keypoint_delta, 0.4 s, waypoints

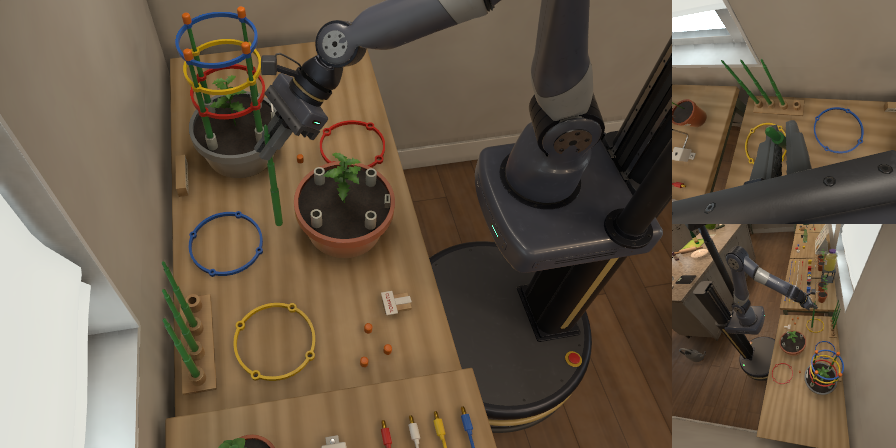R -131 783 686, -60 72 -35, -51 0 86, 8. Base. Camera 1213, -1 83 56, 100 1 0

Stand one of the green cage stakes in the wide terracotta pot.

R585518538494501512503501500
